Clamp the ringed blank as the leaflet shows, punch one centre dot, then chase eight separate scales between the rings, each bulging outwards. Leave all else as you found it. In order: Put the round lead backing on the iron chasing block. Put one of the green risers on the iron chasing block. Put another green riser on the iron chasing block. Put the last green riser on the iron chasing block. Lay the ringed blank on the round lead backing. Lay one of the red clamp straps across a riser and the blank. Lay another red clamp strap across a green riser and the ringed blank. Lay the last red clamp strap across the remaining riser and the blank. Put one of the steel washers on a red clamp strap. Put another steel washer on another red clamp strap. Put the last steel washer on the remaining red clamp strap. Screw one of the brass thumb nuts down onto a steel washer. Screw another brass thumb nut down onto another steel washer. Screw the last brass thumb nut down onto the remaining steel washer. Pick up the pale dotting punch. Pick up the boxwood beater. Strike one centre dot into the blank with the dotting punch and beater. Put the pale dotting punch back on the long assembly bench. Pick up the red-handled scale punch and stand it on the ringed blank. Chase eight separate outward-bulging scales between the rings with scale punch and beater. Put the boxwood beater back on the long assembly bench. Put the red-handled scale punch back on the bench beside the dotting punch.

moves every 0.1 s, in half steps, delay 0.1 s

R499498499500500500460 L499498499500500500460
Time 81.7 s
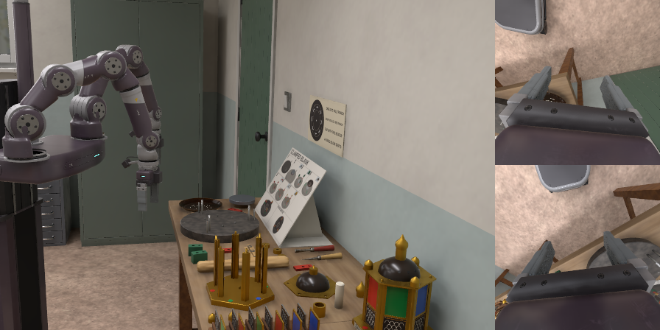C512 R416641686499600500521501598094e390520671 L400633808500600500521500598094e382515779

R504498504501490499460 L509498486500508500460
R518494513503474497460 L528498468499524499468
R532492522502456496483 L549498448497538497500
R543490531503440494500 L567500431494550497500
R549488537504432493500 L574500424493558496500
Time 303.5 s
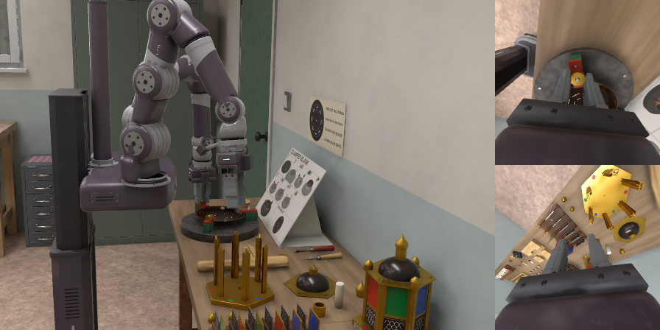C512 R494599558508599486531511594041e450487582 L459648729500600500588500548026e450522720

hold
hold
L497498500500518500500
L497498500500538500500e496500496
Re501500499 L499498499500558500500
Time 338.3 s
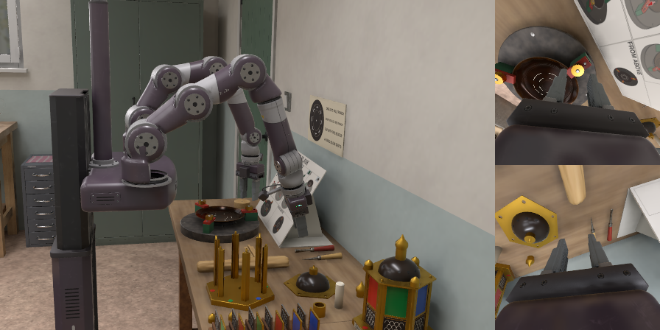C512 R539639624518595526482477596041e498519601 L504639714500600500582500443040e469523702

R418572564492480538500
R448548538484486526500
R481522524480492514500
R511500514480498502500
R529488511482502495500
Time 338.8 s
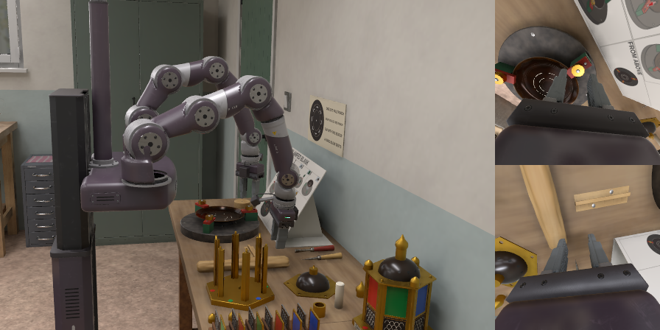C512 R526653638491599513475485596041e501534618 L503639714500600500582500443040e469523702

R537484507483504491500
R537482504485506490500
R530484502488506490500
R521486502492504491500
R511490500496502493500
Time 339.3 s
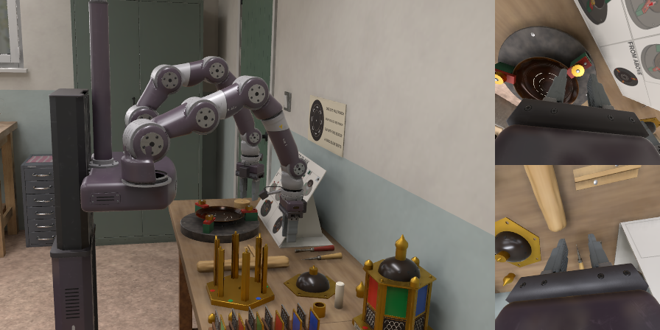C512 R535649639499600501479499598041e500534622 L503639714500600500582500443040e469523702

Re496506501
R499498499500500500500
hold
hold
hold
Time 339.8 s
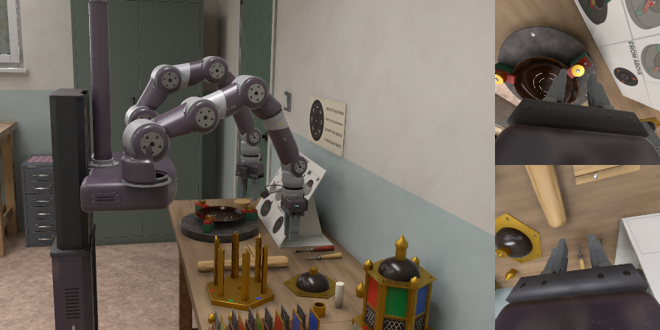C512 R536649640500600500479500598041e499534622 L503639714500600500582500443040e469523702

hold
hold
R496498498
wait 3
R500498500500500500496 L489488503501482499500
R501496499 L477476508501460499500
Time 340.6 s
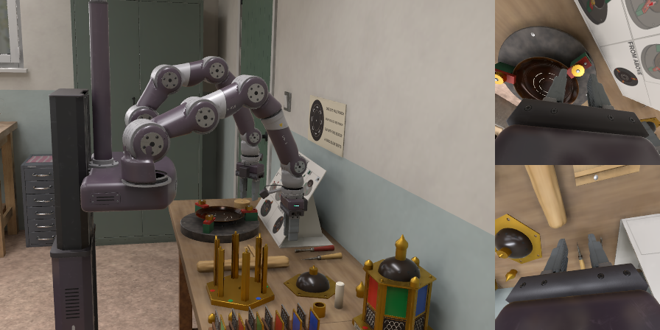C512 R535649640500600500479500598041e499534622 L503639715500600500583500444040e468522702

L464464512500442497500
R499498499501500499500 L456456514500430497500
L454452516500424497500
L453452517500422497500
R499498499 L453452517499422499500
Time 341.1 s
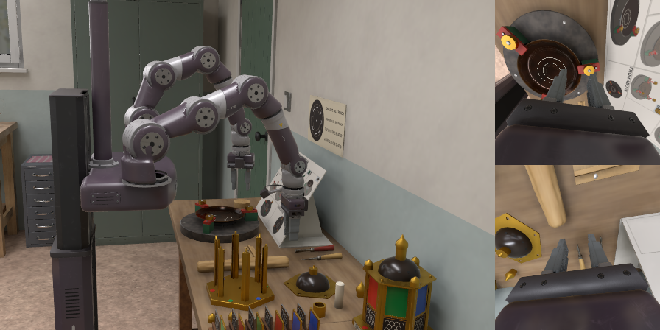C512 R536649640500600500479500598037e499534622 L493629719503600501600497501040e457511703

L453452517499422499500
L451452516499422499500
L450452517500422497500
L451450519500420497500
L451450519497420497500
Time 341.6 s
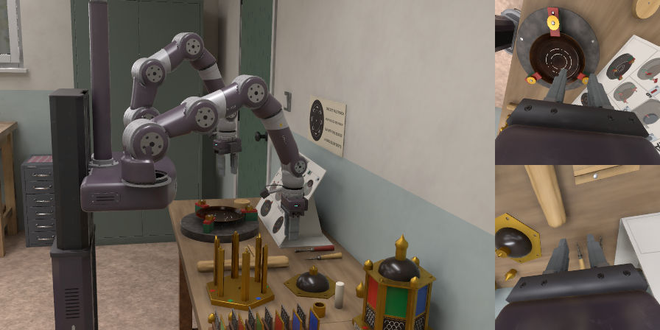C512 R536649640500600500479500598037e499534622 L481616724505600503574495567040e443501701

L453450517497422497500
L451452516497422497500
L451452516497422497500
L453450517497422497500
Re500500500 L453450517497422497500e459472481
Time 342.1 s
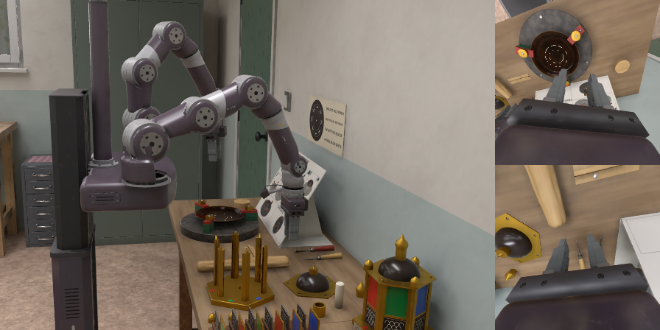C512 R536649640500600500479500598037e499534622 L469604729506600504510496599040e429494696

L451450519497422494500e461472479
Re500500500 L453454517497424494500e465476478
L457458516497430497500e471482478
L466466510499446499500e478488482
Re500500500 L476476506499464499500e488488490
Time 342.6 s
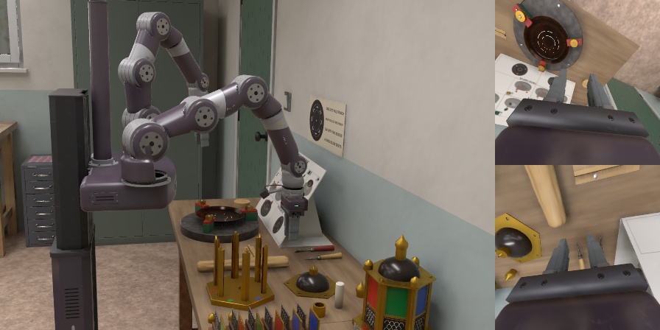C512 R536649640500600500479500598037e500534622 L457592733508600506445500583040e420488690

L487488504500482500500
L496496501500494500500
hold
hold
hold
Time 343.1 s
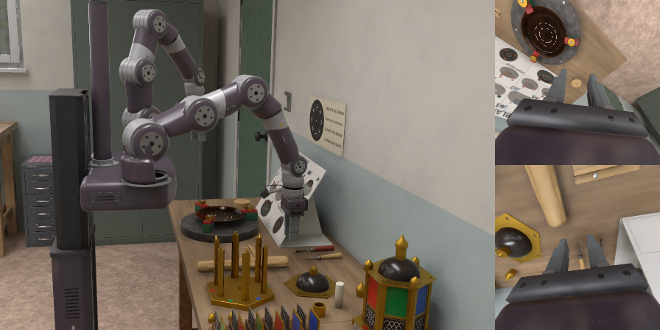C512 R536649640500600500479500598037e500534622 L455590734508600506435500576040e419487689

hold
hold
L499498496
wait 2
L499498499
hold
B504500500
B515499500
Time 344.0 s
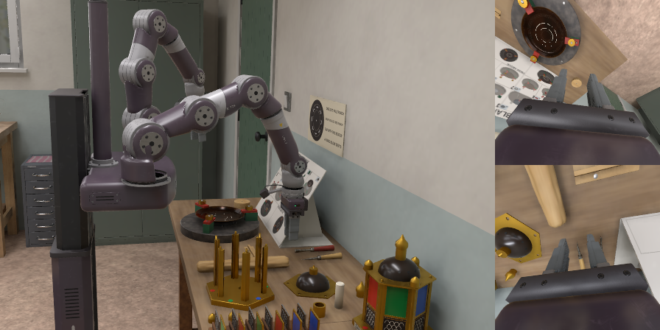C512 R536648640500600500479500598037e500534622 L455590734508599506435500576040e419487689

B529498500
B542497501
B550497501
B550497500
B543497500
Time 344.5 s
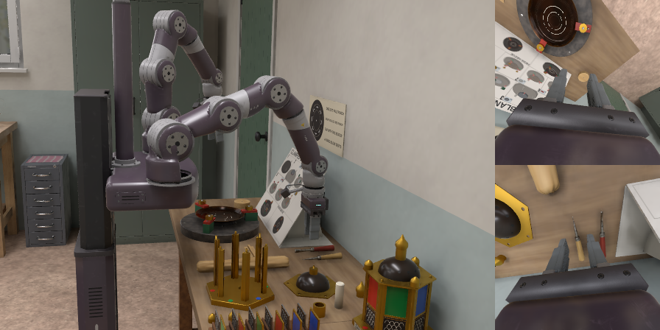C512 R558649643500600500479500598037e521534625 L478590738507600506435500576040e441487693

B531497500
B516499500
hold
hold
hold
